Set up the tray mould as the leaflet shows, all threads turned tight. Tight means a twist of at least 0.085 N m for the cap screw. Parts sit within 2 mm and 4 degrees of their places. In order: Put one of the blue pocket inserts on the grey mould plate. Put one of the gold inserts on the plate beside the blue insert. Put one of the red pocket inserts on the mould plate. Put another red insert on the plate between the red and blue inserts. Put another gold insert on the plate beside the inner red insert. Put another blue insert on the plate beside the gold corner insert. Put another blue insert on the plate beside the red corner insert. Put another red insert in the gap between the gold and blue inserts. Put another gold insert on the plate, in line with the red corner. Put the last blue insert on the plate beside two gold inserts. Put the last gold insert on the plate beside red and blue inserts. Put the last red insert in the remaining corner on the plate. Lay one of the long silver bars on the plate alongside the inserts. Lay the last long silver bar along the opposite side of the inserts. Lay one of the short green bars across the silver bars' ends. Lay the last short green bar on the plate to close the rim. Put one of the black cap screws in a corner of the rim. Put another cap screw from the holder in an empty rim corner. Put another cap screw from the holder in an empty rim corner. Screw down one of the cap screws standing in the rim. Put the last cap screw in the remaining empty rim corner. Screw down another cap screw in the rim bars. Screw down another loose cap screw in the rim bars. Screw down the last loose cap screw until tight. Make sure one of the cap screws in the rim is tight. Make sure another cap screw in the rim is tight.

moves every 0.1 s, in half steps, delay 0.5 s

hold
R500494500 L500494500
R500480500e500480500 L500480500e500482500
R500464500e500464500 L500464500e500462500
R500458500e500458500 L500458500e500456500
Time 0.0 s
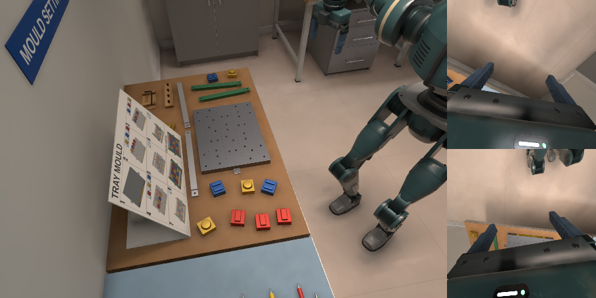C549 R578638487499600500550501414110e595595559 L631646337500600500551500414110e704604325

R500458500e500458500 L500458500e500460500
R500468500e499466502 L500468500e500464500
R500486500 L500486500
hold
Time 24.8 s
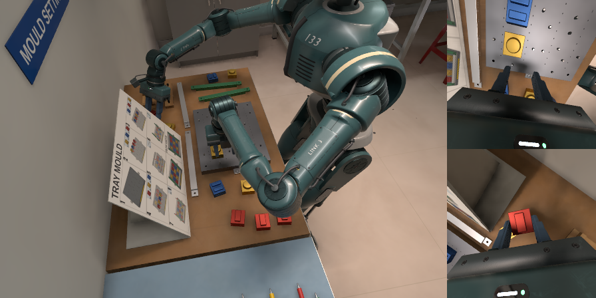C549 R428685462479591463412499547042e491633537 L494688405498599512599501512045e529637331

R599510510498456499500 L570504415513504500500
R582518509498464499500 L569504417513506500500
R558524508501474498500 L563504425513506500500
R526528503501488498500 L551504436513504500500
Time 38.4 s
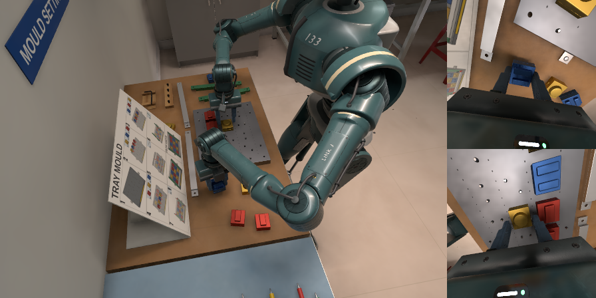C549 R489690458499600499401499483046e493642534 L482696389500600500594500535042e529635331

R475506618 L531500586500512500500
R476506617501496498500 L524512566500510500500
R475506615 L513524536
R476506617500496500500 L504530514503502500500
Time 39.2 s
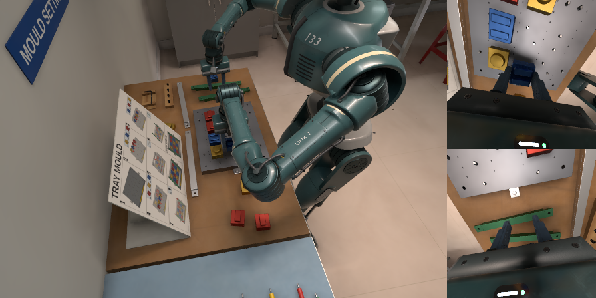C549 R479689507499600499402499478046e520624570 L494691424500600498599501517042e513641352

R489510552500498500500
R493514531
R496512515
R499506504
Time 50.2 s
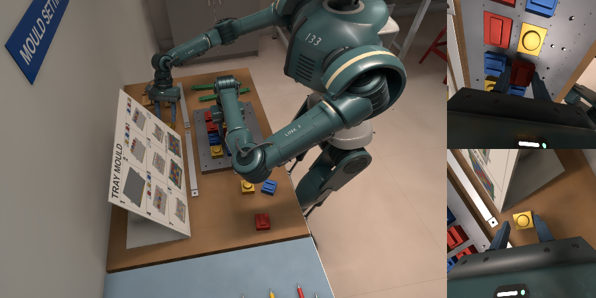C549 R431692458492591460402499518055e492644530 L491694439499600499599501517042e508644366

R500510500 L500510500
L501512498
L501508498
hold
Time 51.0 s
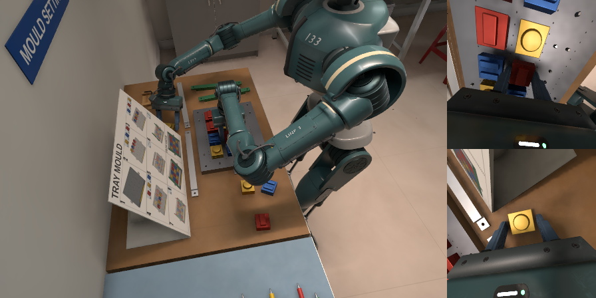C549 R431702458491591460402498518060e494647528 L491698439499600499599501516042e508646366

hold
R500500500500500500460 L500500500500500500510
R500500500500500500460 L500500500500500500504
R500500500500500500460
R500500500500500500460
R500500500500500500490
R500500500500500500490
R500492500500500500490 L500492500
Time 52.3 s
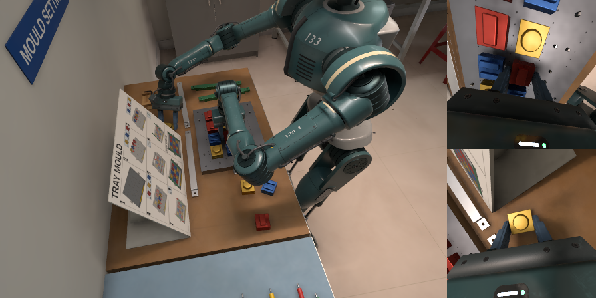C549 R431702458491591460402498518046e494647529 L491698439499600499599501516046e508646366

R558462562500438500500 L552494416518526499500
R577482564500434497500 L554502413520526498500
R590496551500432497500 L553506412520526498500
R599502533501432498500 L554508410520528498500
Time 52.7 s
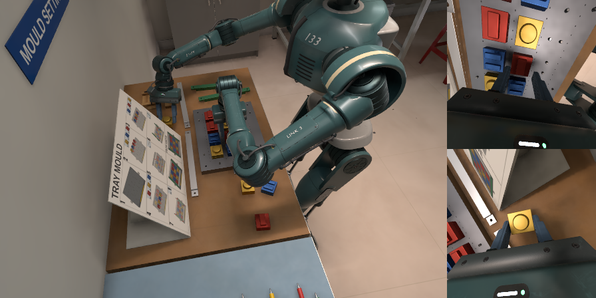C549 R432689460496591459400498505046e492641532 L494689434499600504599501510046e511642356

R604502514501434498500 L553506412518526497500
R605502500501434498500 L551506413518526494500
R606502492500432497500 L547506422515524494500
R606502490500432497500 L540506434512520494500
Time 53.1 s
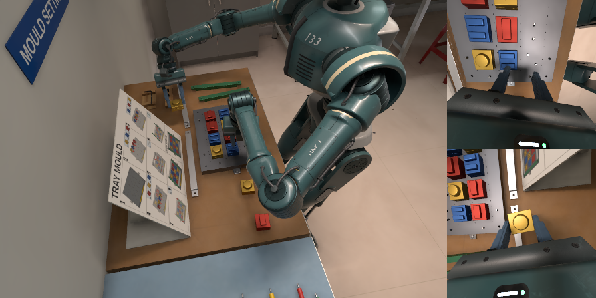C549 R447682473516591462409498458046e496638543 L505688416502598519600500490046e531639331

R604502488500434500500 L530508450511516496500
R600506487500434500500 L519512467507510498500
R594514488500436497500 L512514482
R574524490500444497500e491510480 L506510492501502498500
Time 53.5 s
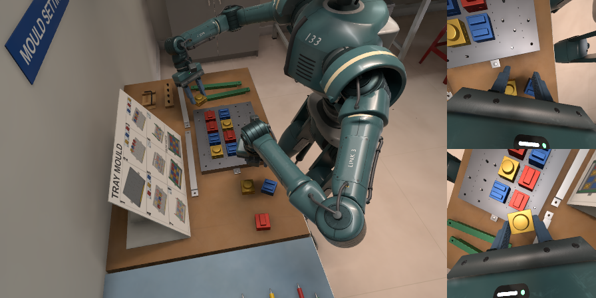C549 R469683475532592476441499419046e500639547 L517689397510594532596500471046e556629316

R553532494500456500500e488500483 L501506498
R525534497500476500500e493502489
R506530499500492500500
R500518500
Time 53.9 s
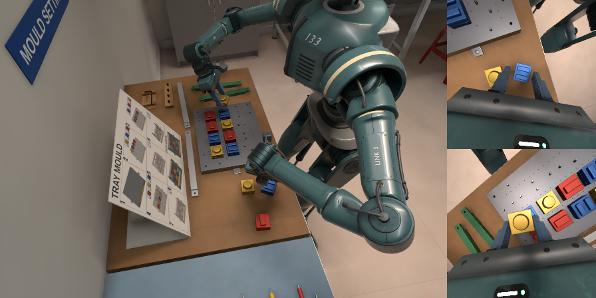C549 R492684473539592495489499401046e499641544 L523691387515591537592500462046e565624313

R498506499
R500502500
hold
R500500500
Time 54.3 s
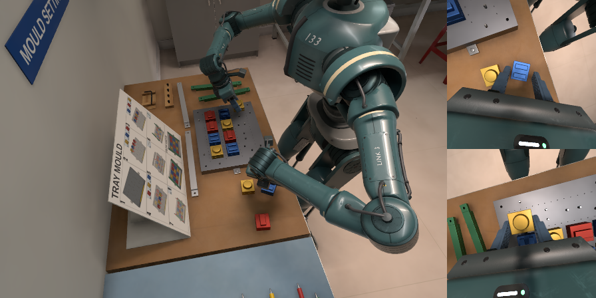C549 R501691472540592506516499401046e498642542 L523692386516591538592500461046e565624313

hold
hold
R500504500 L500516500500502500510
R500510500 L502532501
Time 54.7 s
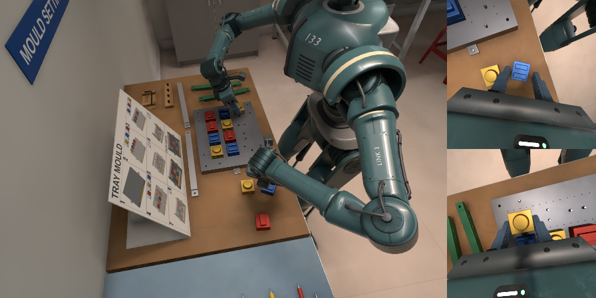C549 R501693472539592506516499401046e498642542 L523692387516591538592500461046e565624313

R500510500 L500540500
R500508500 L501540498497500500500
R500506500 L501532498
R500506500 L500522500
R500508500 L500512500
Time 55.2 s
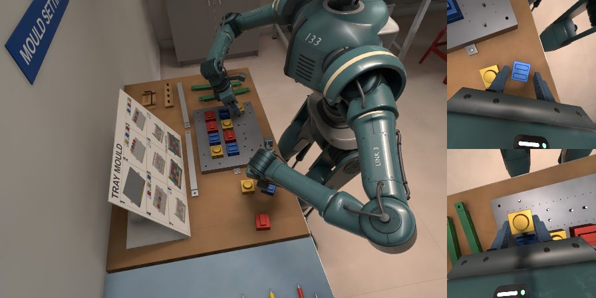C549 R501694472539592506516499401046e498643542 L523696387516591538592500460056e564626314

R500508500
R500510500
R500514500
R500510500
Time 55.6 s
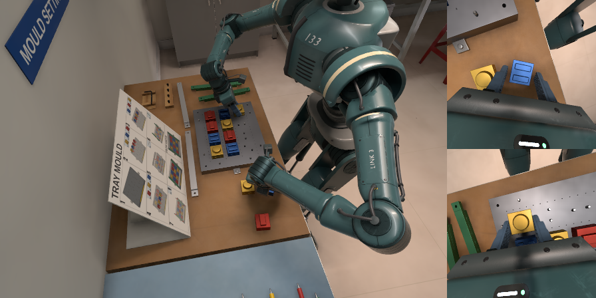C549 R501695472539592506516499401046e498644542 L523703387516592537592499460056e563629314

hold
hold
R500500500500500500500
hold
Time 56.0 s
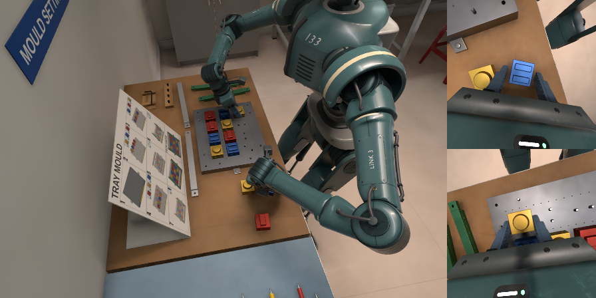C549 R501698472539592506516499401046e499644541 L523703387516592537592500460056e563629315

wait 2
R500500500500500500510 L500500500500500500460
R500500500500500500504 L500500500500500500460
L500500500500500500460
L500500500500500500460
L500500500500500500490
L500500500500500500490
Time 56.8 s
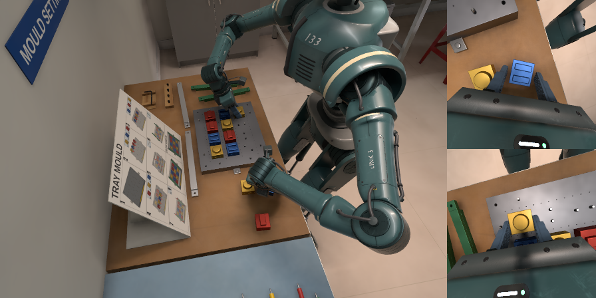C549 R501698472539592505516499401047e499644542 L523703387516592537592500460056e563629314

R500492500 L500492500500500500490
R500474500 L500472500
R490458503500508503500 L497454510500496500500
R470452509499528507500 L491444531500490500500
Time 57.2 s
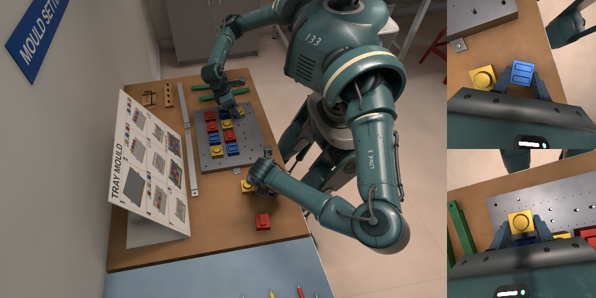C549 R501698472540592505516499401050e499644542 L523703387516592537592500460042e563629315

R449456518500546510500 L482446557501484498500
R432470525502554514500 L475462585501480498500
R422486527503556515500 L471480600500478500500
R419494530505556517500 L469488606502476501500
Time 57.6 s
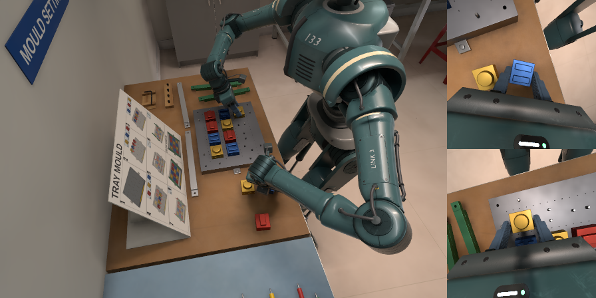C549 R500692472539592505514499401050e498642542 L523698387516592537592500461042e563627314

R418498532506556515500 L469490606502476501500
R417498534507556513500 L469492603500476500500e411544567
R417498536509558515500 L469492603500476500500
R419498535510558513500 L470492604502476501500
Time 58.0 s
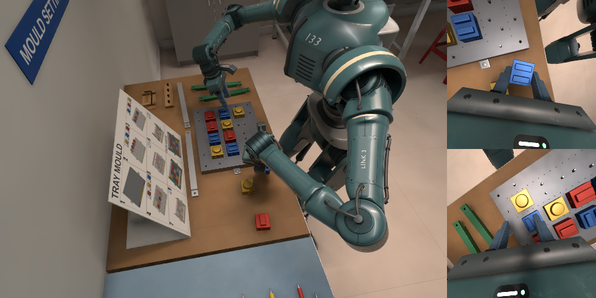C549 R486685477529595492475499403050e501637550 L518689404511592538597499475042e551634319

R421498534513556510500 L472492603503476500500
R421498534514556511500 L473494598501476498500
R426498535514554508500 L473500588500480500500
R435500533512548507500 L480508573502484501500
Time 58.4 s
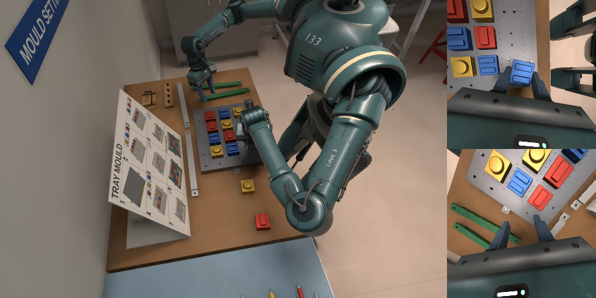C549 R468685484513598488436499423050e503634554 L511688428503592539600499493042e531645334

R446504526511538506500 L486518553502488501500
R463508517508526503500 L493526525502492501500
R481510508504514501500 L498524506
R492508504 L501516498
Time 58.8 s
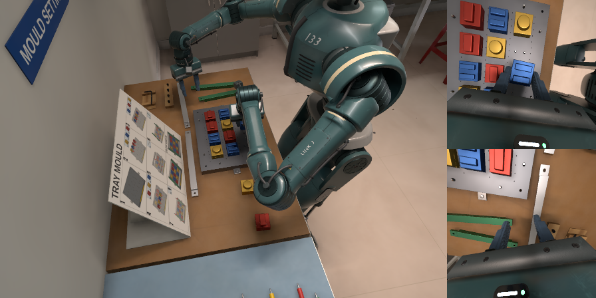C549 R448684493501600495407499462050e500633551 L504687452496592540599500511042e518652355

R499506502 L501506498
L500502500
hold
hold
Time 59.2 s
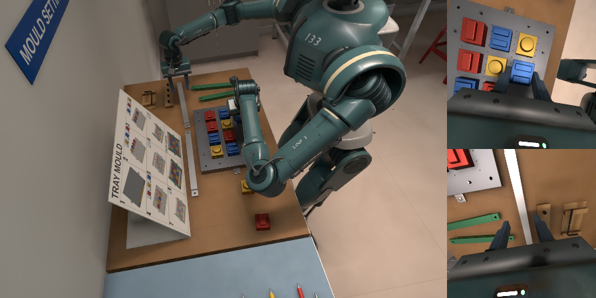C549 R441686496499600499402499479050e498633548 L503692457493591540599500516042e517655362

hold
hold
L500504500
L501508498497500500500
L501508498
